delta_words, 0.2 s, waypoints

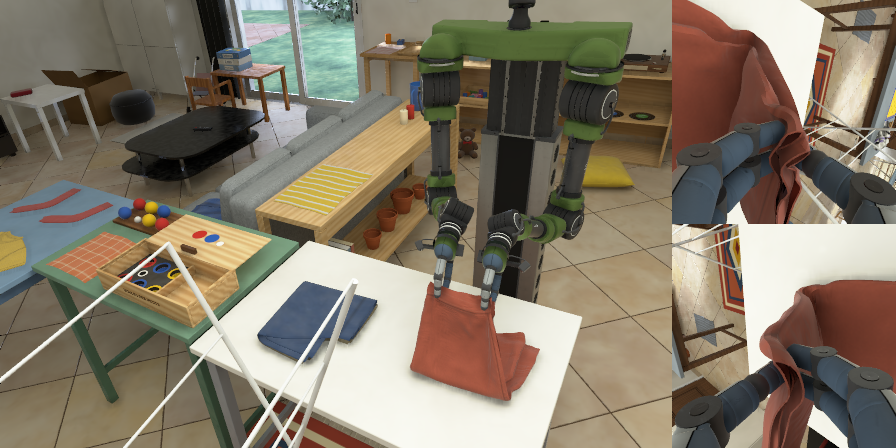R 188 863 1036, -26 76 -60, 30 65 69, 0, tips 0 -6 146, 12 10 148, -12 11 148. L 293 859 971, -32 71 -63, -32 -71 -63, 0, tips 0 8 145, 12 -8 147, -12 -6 147. Base. Camera 1852, -5 52 85, 100 9 0

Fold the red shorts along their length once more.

R right 11 down 20 away 31 tipnear 1 tipleft 1t500531479i500473485m500474486 L right 14 down 20 away 33 tipnear 1 cw 1 tipleft 1t500470481i500524487m500526485 B500500500
